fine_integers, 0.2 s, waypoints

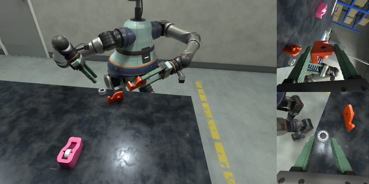R 191 -404 95, 26 46 -85, 87 -50 -1, 40. L 440 -281 157, -17 -96 -23, 38 -28 88, 56. Camera 890 -677 554, -62 50 -61, 62 78 2
19066,-40434,9508,-24051,-13920,-6812,4046,44035,-28066,15679,18068,2370,-4301,5559

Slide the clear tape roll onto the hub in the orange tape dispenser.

19109,-40379,9106,-24053,-13916,-6818,6246,44034,-28017,15669,17990,2648,-4667,4574
